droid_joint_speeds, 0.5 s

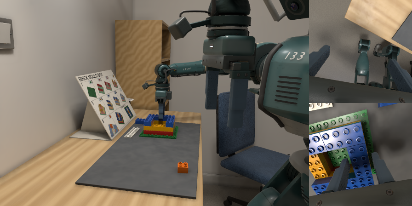R joints 52 89 -57 100 -92 86 25, 372 -501 77, 0 0 -100, -23 -97 0, 42. L joints 128 57 -101 119 118 -99 62, 350 226 272, 0 0 -100, 0 -100 0, 110. Torso joints 321. Base. Camera 499 632 368, -8 -98 -20, -100 8 2

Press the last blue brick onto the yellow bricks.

[0.29, -0.31, 0.10, -0.59, -0.17, 0.38, -0.30, 0.62, 0.00, 0.00, 0.00, 0.00, 0.00, 0.00, 0.00, 0.00, -0.002, 0.000, 0.000, 0.000]
